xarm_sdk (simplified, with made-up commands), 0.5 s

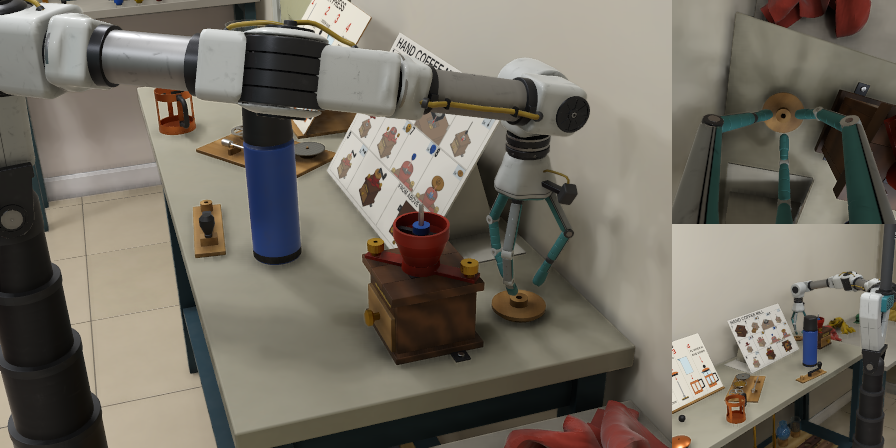R 652 -482 55, 0 0 -100, -91 42 0, 40, tips 0 -27 199, 23 13 199, -23 13 199. Base. Camera -64 -1376 733, 38 80 -46, 90 -44 -4
arm.set_servo_cartesian([652.2, -482.2, 54.5, 179.9, -0.3, -115.0])
arm.set_gripper_position(194)
arm.move_thumb(0.0, -26.6, 199.3)
arm.move_index(22.7, 13.1, 199.3)
arm.move_middle(-22.6, 13.4, 199.2)
base.move(0.0, 0.0, 0.0)

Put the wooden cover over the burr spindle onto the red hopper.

arm.set_servo_cartesian([653.4, -482.6, 26.4, 180.2, 0.1, -115.0])
arm.set_gripper_position(197)
arm.move_thumb(0.0, -26.9, 199.4)
arm.move_index(23.3, 13.2, 199.3)
arm.move_middle(-22.8, 13.7, 199.3)
base.move(0.0, 0.2, 0.0)
